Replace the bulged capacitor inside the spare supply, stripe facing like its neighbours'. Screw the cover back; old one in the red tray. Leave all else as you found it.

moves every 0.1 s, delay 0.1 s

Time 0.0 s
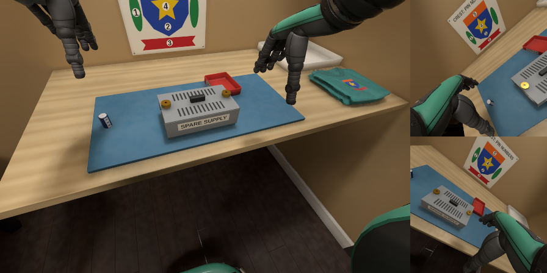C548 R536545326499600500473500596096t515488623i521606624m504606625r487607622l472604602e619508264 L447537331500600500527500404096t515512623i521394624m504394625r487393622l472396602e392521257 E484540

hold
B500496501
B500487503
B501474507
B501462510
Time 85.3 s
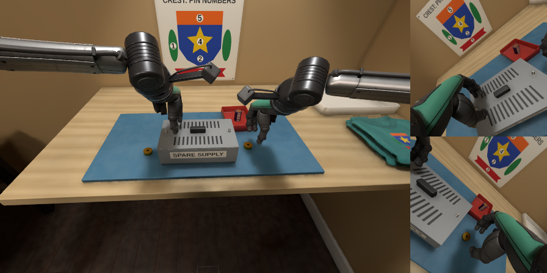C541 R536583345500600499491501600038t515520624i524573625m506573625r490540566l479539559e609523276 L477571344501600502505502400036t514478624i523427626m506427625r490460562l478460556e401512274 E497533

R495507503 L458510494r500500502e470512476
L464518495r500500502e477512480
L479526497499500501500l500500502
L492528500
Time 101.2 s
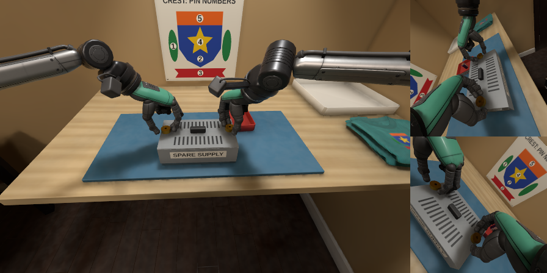C541 R519575346501600500447501585031t514524624i524570625m506571626r490541561l479539556e605522280 L474576344499600500417499444031t516476624i524430625m506430625r490460562l478460556e393527272 E497533

R500500500499454501500l500500502 L501500499500454500500l500500502
R500499500500453501500r500500502e493529512 L500500500500453500500r500500502e508491506
R500500500499451501500r500500502l501500502 L500500500500451500500
R500501500499448501500r500500502 L500501501499448500500r500500501
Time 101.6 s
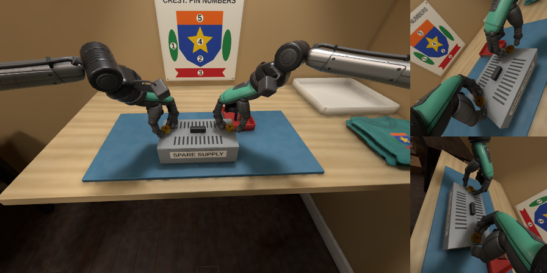C541 R520575346501600500405501532032t514523624i524570625m506571626r490541563l478539558e602531285 L474576344500600500471500404031t515476624i524429625m506430625r490460565l478460559e396521274 E497533

R500499500500445501500r500500502 L500500501499445500500
R500499500500443500500l500500501 L500499501499444501500e542488527
R499499500499444500500t501501500m500497499r500499501e446497526 L500499500499443501500i500502500m500502500e548487526
R499499500499447500500t501504500i500497500m500494499 L500499500499446501500t500497500i500505500m500504500
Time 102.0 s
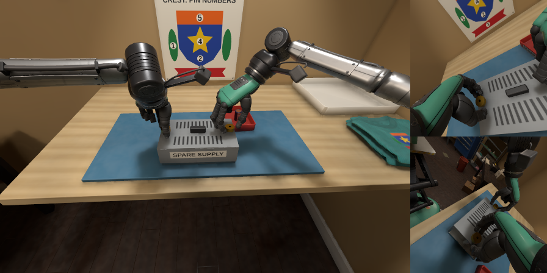C541 R519575346500600500411500453032t514523624i524570625m506571626r490541565l479539559e584534295 L474575344501600500549500413031t515476624i524429625m506430625r490460566l478460559e413516284 E497533

R500499500500452499500e447494515 L500500500499452501500i500505500m500504500e543496517
R500499500500472499500t500504500i500497500m500495500 L500500499499472501500t500497501i500505500m500504500e528491508
R500499499500495499500t500503500i500497500m500496500 L500500498499494501500t499497501i500504500m500504501
R501500499501517498500t500503500i500497500 L500499498500516500500t500499500i500501500m500501500e489495494
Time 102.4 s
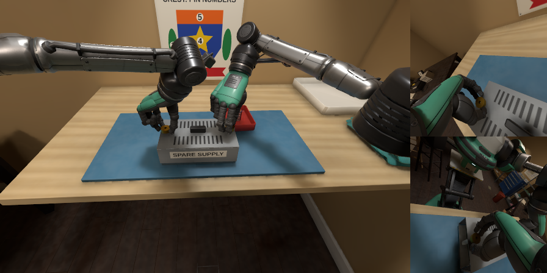C541 R519575346499600499447499415023t515527624i524567625m506565625r490540566l478539560e571532299 L474575344500600500587500451024t515474624i524435625m506435625r490460566l478460559e424514288 E497533

R501500500501532498500t500499500i500497500m500501500 L500499499500533500500t500493498i499503499m500502499r500500498l501500499
R501500500501545499500t500501500i500501501m500499500e548500484 L500500499500545500500t501487496i499507498m500504497r500500497l501500497
R501500500501553500500t501508498i499499499m500495498r500501499l501500499 L500500499500552500500t501486495i499508497m499506497
R501499499501556500500t502515496i499495498m500492497r500500497l501500497e552494473 L500499498500555500500t500485496i499509498m499508498r500500497
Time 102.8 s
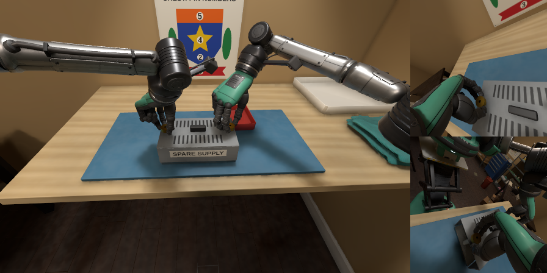C541 R519575346501600500412501452023t515528624i524566626m506565626r490540566l478539560e589533293 L474575344500600500551500414020t516471624i524437625m506436624r490460564l479460557e410513281 E497533

R501501499500557500500t502516495i499493497m500490496 L500499498500556499500r500500497l500500498
R500500500501555501500i499493498r500500497l501500497 L500499498501554499500i498510497l500499498
R500500500501552501500t502514496r500500497l501501497e526485478 L500499498501551499500m500508497r500500497l501499498
R500500500501549501500 L500499499500549499500t499488496l500499498
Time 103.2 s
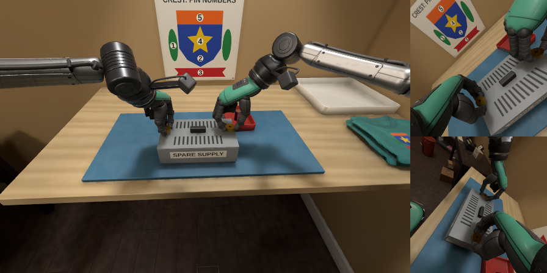C541 R520575346501600499405501530018t515530623i524565624m506563625r490540562l479539556e604528282 L474576344499600500473500404018t516469624i524436626m505436625r490460561l479460555e395520272 E497533

R500500500501547500500r500500497l500500498 L500499499500547499500m501509496r500499497l500499498
R500499500501546500500m500493498r500501497l500500498 L500498499500545499500e499511502
R500499501501546500500e493489503 L500498499500545499500r500499498l500499498e502504503
R500499501501546500500 L500498499500545499500e511515514
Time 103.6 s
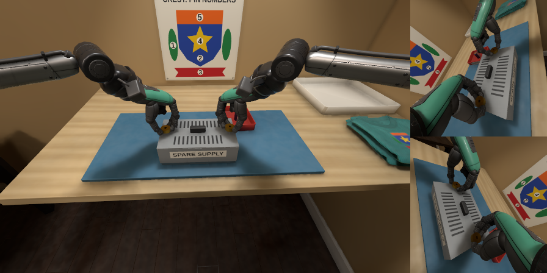C541 R519575346500600499445501584018t515530624i524565624m506563625r490540559l479540553e604522280 L474576344499600500418499442018t515470624i524437625m506436625r490459558l478459552e395525273 E497533

R500499501501548500500i499494499r500501498l500501498 L500498500500548500500
R499499501501553500500 L500498500500553500500r499499499e531514528
R498499501501556500500 L500498500500556500500
R498499501501557499500t503516495r499501499l500501499e452490523 L500498500500556500500
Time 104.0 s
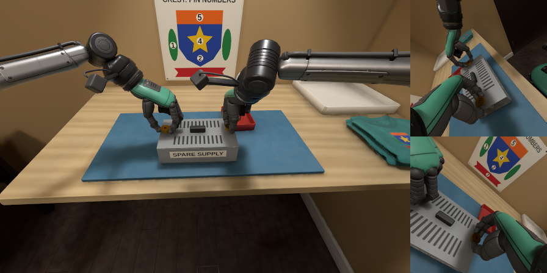C541 R519575346499600500516501599018t513530624i524564625m506561625r490541557l478541551e592517288 L474576344499600500401499513018t515470624i524438625m507436625r490458556l478458551e406532284 E497533

R498499501500555499500 L500499500500554500500
R499499501500551499500t505515496i499496499e454497516 L500499500500551500500t501487496i499507498m499508497r500499499e554497522
R499499501500535500500t503507499i500498500m500497499e466495509 L500498500500535500500t500494499i500503499m500504499r500499500
R499499501500512500500t501500500i500501500m500499500r501499500l500499500 L500498500500512501500t500499500i500499500m500499500r500501500
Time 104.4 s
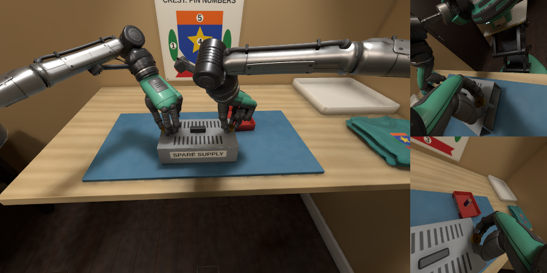C541 R519575346500600500579500561018t512529624i523563625m506562625r490542556l478542551e574515295 L474576344501600500437501578019t515471624i524438625m506437625r490457556l478458551e426532292 E497533

R499499500500490500500t501499500m500501500 L500498500500489501500t499500500r500501500
R499499500499472500500t501499500i500502500m500502500 L500499500500472501500t499501500i500498500m500498500
R499500500499459500500t501499500i500503500m500502500e534498488 L499500499500459500500t500502500i500498500m500498500e455499481
R500500500499450500500t500497500i500504500m500503500 L499500499500449500500t500503500i500497500m500497500
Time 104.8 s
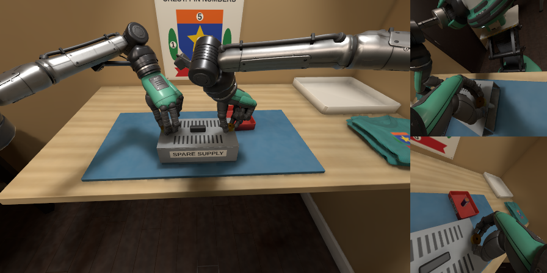C541 R519574346500600500564500577023t512527624i523565625m506564626r491541556l478541551e582514291 L474575344499600500421500562023t514473624i524436625m507434625r490458556l478458551e416532289 E497533

R501500499499445500500t501496500i500504500m500507499r500499502l501499502 L499499499500444499500t500503500i499496500m500496500
R502501499499443500500t502496500m500506500r499500505l501499505e544512478 L500500499500444499500e456492469
R502500499499446500500t502499500i500502501m500504500r499499505 L501500499500446499500i500497500m500498500r500501502l500502504
R501500499500450500500r499502505 L501500499500449499500r500501506l500501503e476479475
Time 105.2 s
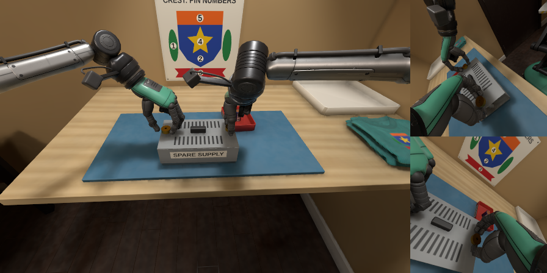C541 R519575346501600499489501599032t514522624i524569625m506570625r490541559l479540554e600518283 L474576344499600500401499486030t514476624i523431625m507431625r490458556l478458551e398529277 E497533

R500500500499452501500t501501500i500501500r500500505l500500504 L500500499500453499500t501501500m500499500r500501505l501502506
R500499500499454501500 L499500499500455499500i500499500l500500503
R501500500499456501500r500499503l501499502 L500501499500456499500r500500502l500500503e502477494
R500500500499456501500l501500501 L501500500499456500500r500500502l500500502
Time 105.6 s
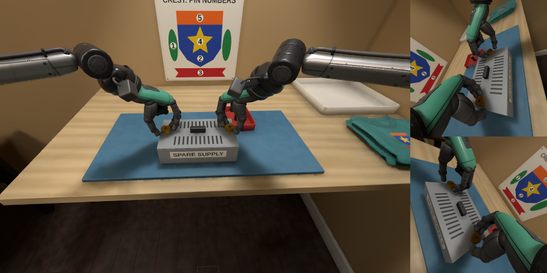C541 R519575346501600500428501569032t515523624i524570625m506571625r490541565l478539558e605525280 L474576344500600500433500426032t515476624i524430625m507430625r490460562l478460557e394519271 E497533

R500500500499454501500e490530513 L501500500499455500500r500500502e511494509
R500500500499452501500l500500501 L500500500500452500500r500500502
R500501500499448501500 L499501501500448500500r500500502l501500501
R500499500500444500500 L500500501499445501500r500500502
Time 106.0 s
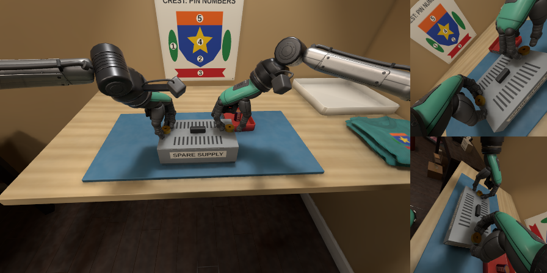C541 R520575346500600500400500508032t515523624i524570625m506571625r490540566l479539559e598535288 L474576344501600500495500400032t515476624i523430625m507429625r490460564l478460558e401516276 E497533

R500499500500443500500e452501527 L500500501499443501500l500501501e544490528
R500499500499445500500t500504500i500497500m500496500 L500500500499444501500t500497500i500503500m500504500l500501501
R499498500500448500500t500505500i500496500m500495500e445492519 L500500500499447501500t500496500i500504500m500505500e545498521
R499498499500456499500i500496500m500495500 L501500499499456501500i500504500m500505500
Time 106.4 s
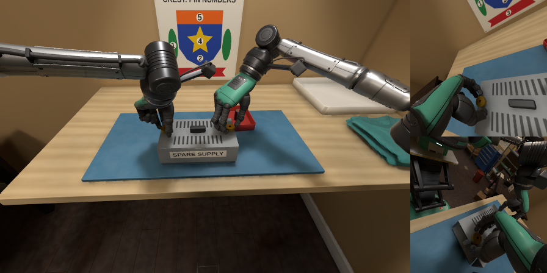C541 R520575346499600500426499433029t515525624i524569625m506569625r490540566l479539560e576534297 L474575344501600500570500428029t515475624i523431625m507431625r490460566l478461560e419513286 E497533

R500498499500475499500t500504500i500496500m500495500 L501499499499475501500t500496500i500504500m500505500
Rt500504500i500496500 Lt500501500i500504500
Rt500503499i500500499m500499499 L500499499500499500500t500498500i500500499m500501500
Rt501508498i500499499m500497498r500500498l500500498 L500500499500500500500t501492498i500501499m500502498r500500498l500500498
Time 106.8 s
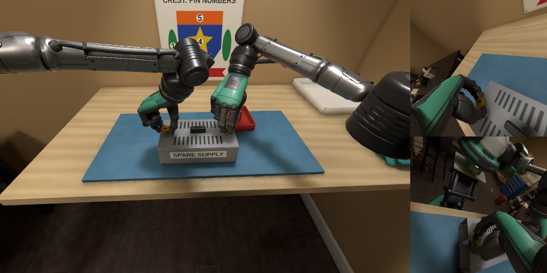C541 R519575346499600499451499413021t515528625i524564625m506564626r490540566l479539560e569534299 L474575345500600500589500454023t515474624i524436625m507437625r490460566l478461560e425514288 E497533

Rt501513496i499497499m500494497r500500497l501500497 Lt501489497i499503499m500503498r500500497l501500497
Rt501514496i499495499 Lt500494498i500501500m500501499
R500499500500503499500t501514496i499495499m499492497r500500497l501501497 L500499500500503500500t501493499i500503500m500503500r500500497l501499497
R499499500501510499500t501514496r500500497 L500499500500510500500t501491498i500504499m499504499r500500497
